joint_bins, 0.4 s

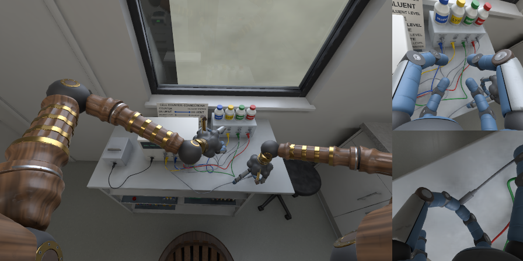R joints 65 77 -129 112 60 -61 38, 506 -340 865, 0 0 -100, 94 35 0, 0, tips 0 -8 163, 127 0 171, 0 7 163, -127 0 171. L joints 25 87 -119 131 11 -70 -100, 590 -100 1125, 67 -42 -60, 30 -59 75, 56, tips 0 38 179, 38 0 179, 0 -38 179, -38 0 179. Torso joints 515. Base. Head 0 50. Camera 114 -2 1755, 64 0 -77, 0 -100 0

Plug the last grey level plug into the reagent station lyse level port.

128 129 129 129 128 127 128 0 128 128 128 124 128 130 128 128 127 133 128 130 128 128 128 128 128 128 128 73 128 128 128 128 128 128 128 128 128 128 128 128 128 128 128 128 128 128
